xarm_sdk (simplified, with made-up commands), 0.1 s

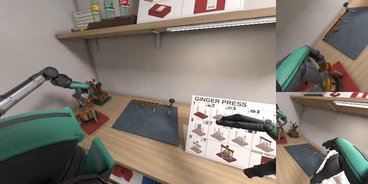R 374 1 272, -4 64 -77, 49 68 54, 96, tips 15 -12 123, 21 106 124, 4 106 125, -13 107 122, -28 104 102. L 196 633 228, 3 0 -100, -99 -11 -3, 21, tips 16 -29 124, 24 -66 126, 6 -65 125, -10 -43 56, -22 -42 51. Base. Head 46 26. Camera 98 66 526, 59 64 -48, 71 -70 -5
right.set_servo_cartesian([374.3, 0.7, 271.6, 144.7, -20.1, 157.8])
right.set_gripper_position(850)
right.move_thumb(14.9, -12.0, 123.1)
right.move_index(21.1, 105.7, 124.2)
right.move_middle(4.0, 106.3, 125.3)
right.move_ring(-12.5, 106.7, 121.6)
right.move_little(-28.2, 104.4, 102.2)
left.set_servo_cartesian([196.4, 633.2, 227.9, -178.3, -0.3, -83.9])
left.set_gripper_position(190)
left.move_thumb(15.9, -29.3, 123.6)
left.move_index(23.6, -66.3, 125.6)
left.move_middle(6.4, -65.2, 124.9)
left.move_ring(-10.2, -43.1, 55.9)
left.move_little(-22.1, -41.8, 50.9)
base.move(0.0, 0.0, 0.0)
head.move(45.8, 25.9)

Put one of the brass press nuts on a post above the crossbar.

right.set_servo_cartesian([374.6, 0.8, 271.4, 144.8, -20.2, 157.8])
left.set_servo_cartesian([198.1, 633.0, 226.5, -178.3, -0.3, -106.8])
left.set_gripper_position(59)
left.move_thumb(16.9, -44.1, 119.7)
left.move_index(22.1, -57.9, 123.1)
left.move_middle(6.2, -59.3, 122.9)
left.move_ring(-10.8, -42.6, 55.6)
left.move_little(-21.8, -41.7, 50.8)
base.move(-0.1, -0.1, 0.0)
head.move(45.6, 25.8)
